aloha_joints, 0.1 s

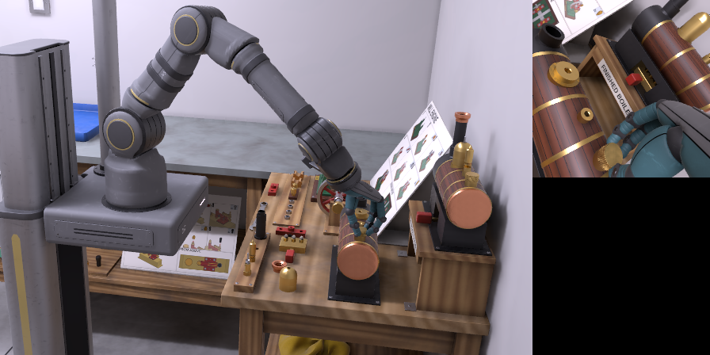R joints 12 28 -10 100 55 36 -86, 544 -85 146, 0 0 -100, 91 42 0, 11, tips 4 27 103, 21 51 104, 4 50 104. Torso joints 583. Base. Camera 505 -1173 636, -13 93 -34, 99 15 4
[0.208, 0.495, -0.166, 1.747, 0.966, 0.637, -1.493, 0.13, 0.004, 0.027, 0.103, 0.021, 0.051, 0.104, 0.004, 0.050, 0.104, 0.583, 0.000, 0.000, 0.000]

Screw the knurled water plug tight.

[0.130, 0.441, -0.204, 1.832, 0.969, 0.477, -1.305, 0.01, 0.023, 0.053, 0.091, 0.017, 0.036, 0.098, 0.004, 0.038, 0.098, 0.583, 0.000, 0.000, 0.000]
